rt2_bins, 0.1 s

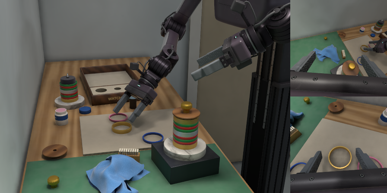R 526 -19 65, 72 18 -67, 24 -97 0, 82. L 458 333 322, 67 -51 -54, -61 -79 -1, 110. Base. Camera 922 1054 587, -37 -85 -37, -91 40 0

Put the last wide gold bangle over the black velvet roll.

0 129 128 122 128 128 128 65 128 128 128 128 128 128 0 128 128 128
